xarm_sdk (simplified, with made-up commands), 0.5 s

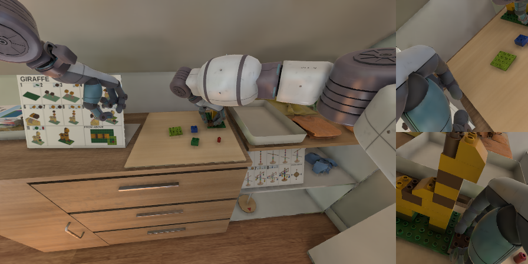R 836 71 898, 25 5 -97, 23 -97 1, 25, tips 22 35 153, 30 79 154, 6 81 154. L 578 360 1035, -1 0 -100, -100 0 1, 9, tips 24 -37 133, 26 -79 136, 9 -54 93. Base. Camera 263 18 1246, 79 16 -59, 20 -98 0
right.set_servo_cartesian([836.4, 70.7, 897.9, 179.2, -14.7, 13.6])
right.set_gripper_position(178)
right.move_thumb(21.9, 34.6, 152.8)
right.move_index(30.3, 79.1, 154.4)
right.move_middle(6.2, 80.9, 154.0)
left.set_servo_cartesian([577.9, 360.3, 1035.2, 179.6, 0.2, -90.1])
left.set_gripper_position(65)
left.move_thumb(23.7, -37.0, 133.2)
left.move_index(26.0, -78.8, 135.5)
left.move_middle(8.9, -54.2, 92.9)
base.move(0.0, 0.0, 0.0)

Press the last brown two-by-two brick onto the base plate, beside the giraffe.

right.set_servo_cartesian([836.7, 70.4, 894.0, 179.2, -14.7, 13.6])
right.set_gripper_position(75)
right.move_thumb(25.5, 63.5, 142.8)
right.move_index(29.5, 59.5, 147.4)
right.move_middle(6.5, 71.1, 150.3)
left.set_servo_cartesian([578.2, 359.7, 1035.3, 179.6, 0.2, -90.1])
left.move_thumb(23.8, -36.8, 133.2)
left.move_index(25.7, -79.1, 135.5)
left.move_middle(8.9, -54.2, 92.3)
base.move(0.1, 0.1, 0.0)
